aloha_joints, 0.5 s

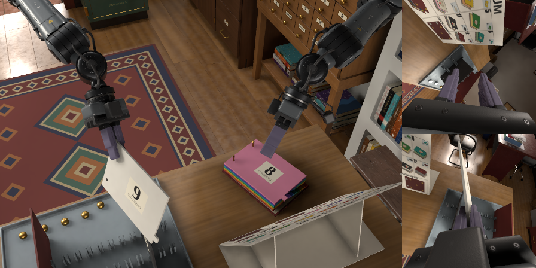R joints 60 59 -73 103 -31 -26 60, 635 -248 337, 72 26 -64, 60 -71 38, 9. L joints 55 39 -57 92 -51 -22 3, 634 105 330, 52 -48 -71, 71 -21 67, 40. Torso joints 642. Base. Camera 1271 -58 1081, -68 1 -73, 3 100 -2
[0.954, 0.673, -1.000, 1.603, -0.884, -0.383, 0.050, 0.42, 1.044, 1.027, -1.267, 1.793, -0.547, -0.461, 1.047, 0.10, 0.642, 0.000, 0.000, 0.000]

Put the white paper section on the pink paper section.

[0.954, 0.673, -0.999, 1.603, -0.884, -0.383, 0.050, 0.42, 1.107, 0.804, -1.379, 1.895, -0.591, -0.741, 0.816, 0.00, 0.641, 0.000, 0.000, 0.000]
